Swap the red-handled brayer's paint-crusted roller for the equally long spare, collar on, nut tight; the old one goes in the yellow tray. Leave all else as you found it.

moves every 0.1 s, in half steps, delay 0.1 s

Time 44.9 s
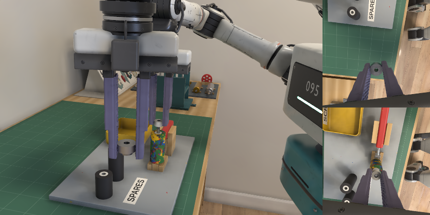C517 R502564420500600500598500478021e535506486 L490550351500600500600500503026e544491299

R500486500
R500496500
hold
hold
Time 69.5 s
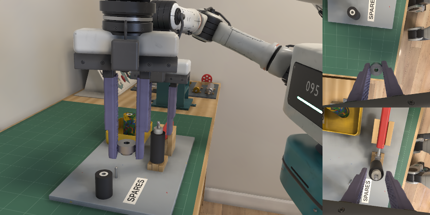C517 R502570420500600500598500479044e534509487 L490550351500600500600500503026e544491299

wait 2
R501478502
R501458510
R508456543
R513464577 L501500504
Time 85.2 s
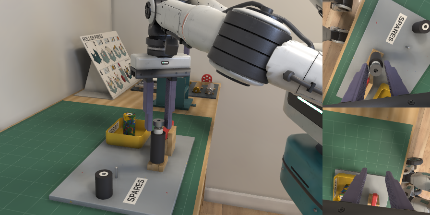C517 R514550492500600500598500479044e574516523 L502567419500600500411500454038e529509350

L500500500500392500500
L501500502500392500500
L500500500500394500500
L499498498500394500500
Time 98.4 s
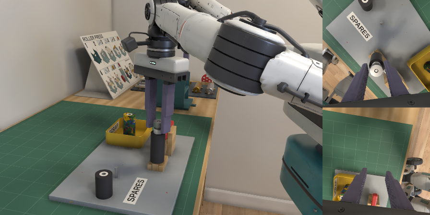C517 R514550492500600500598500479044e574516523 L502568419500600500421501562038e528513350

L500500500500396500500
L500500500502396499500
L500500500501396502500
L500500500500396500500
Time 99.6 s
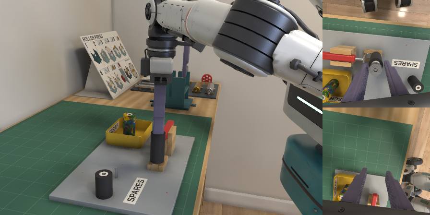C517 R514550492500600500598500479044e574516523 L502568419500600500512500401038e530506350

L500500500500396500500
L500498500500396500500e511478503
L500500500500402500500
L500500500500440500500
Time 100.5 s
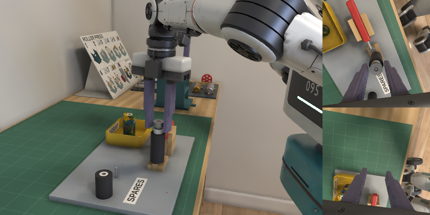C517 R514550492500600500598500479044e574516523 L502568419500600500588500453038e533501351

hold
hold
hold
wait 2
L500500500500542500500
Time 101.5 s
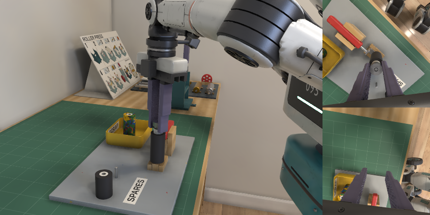C517 R514550492500600500598500479044e575516523 L502568419500600500555500416026e532503350

L500500500500602500500
L499500498498602501500
L499500498498600501500
L499500498500600500500
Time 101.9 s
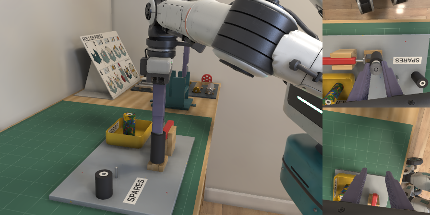C517 R514550492500600500598500479044e575516523 L502568420500600501481501402026e530506350

L499500498500602500500
L499500498498602501500
L499500498498602501500
L499500496499600502500
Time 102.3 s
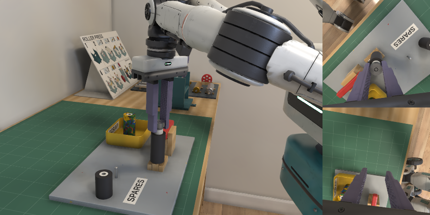C517 R514550492500600500598500479044e575516523 L502568420501600501419501442026e529509350

L499500496499600502500
L498500499498602501500
L498500499498602501500
L499500498499602502500
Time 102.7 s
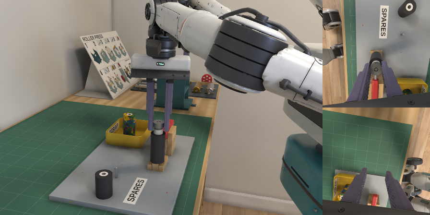C517 R514550492500600500598500479044e575516523 L502568420501600501401501514026e528512350

L499500498501602502500
L498500499500600500500
L498500499498598501500
L499500498499588502500
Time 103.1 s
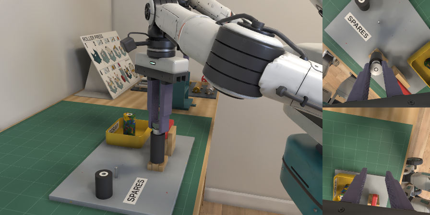C517 R514550492500600500598500479044e575516523 L502568419501600501438500579026e528514350

L499500498499574502500
L499500498500560500500
L499500498498548501500
L500500500498538501500
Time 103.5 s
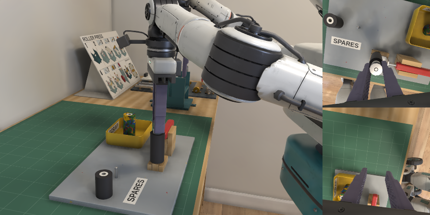C517 R514550492500600500598500479044e574516523 L502568419501600500490500600026e527515350

L500500500498530501500
L502500499500518500500
hold
hold
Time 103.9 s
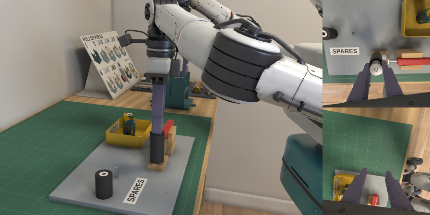C517 R514550492500600500598500479044e574516523 L501568419500600500510500599026e527515350

hold
L502500499500504500524
hold
hold
hold
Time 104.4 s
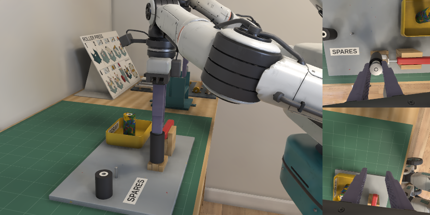C517 R514550492500600500598500479044e574516523 L502568419500600500511500599026e527515350

hold
hold
L500488500
L500468500
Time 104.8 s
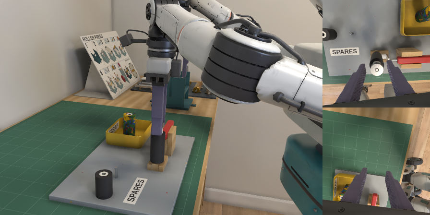C517 R514550492500600500598500479044e575516523 L502568419500600500512500599050e527515350

L497446490500498500500e513460503
L494432473500494500503e515446487
L491440444500488500511e506458455
L487466416500482500500
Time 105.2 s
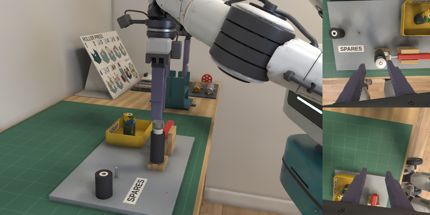C517 R514550492500600500598500479044e574516523 L501556415500600500509500600050e530508349

L482484399500478500519e494482406
L482490393499476498500e504478403
L482490393499474498507e509484408
L483490395499476498500
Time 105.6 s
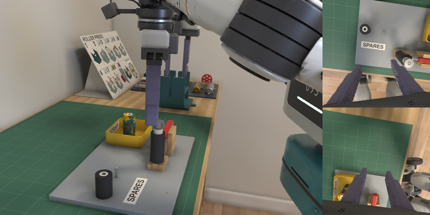C517 R514550492500600500598500479044e574516523 L497552393500600500492500600076e529503330

L487492408498480501504
L489494432498484501500
L493496460
L498500484499496498500
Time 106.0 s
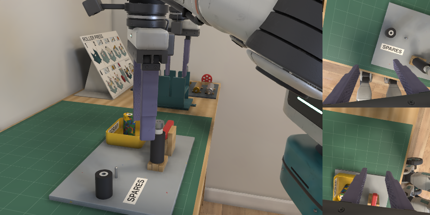C517 R514550492500600500598500479044e574516523 L494550376500600500478500598080e531502314

hold
L500500500
hold
hold
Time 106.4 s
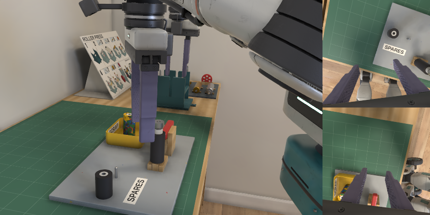C517 R514550492500600500598500479044e574516523 L494550375500600500477500597080e532503312

hold
hold
hold
hold
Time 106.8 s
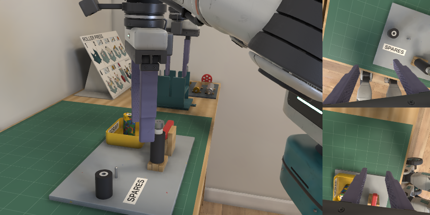C517 R514550492500600500598500479044e574516523 L494550375500600500477500597080e532503313

hold
hold
hold
hold
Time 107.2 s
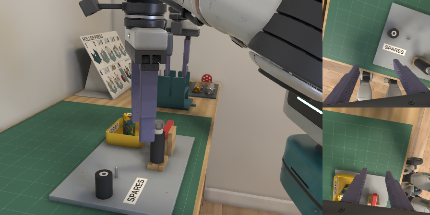C517 R514550492500600500598500479044e574516523 L494550375500600500477500597080e532503313

done
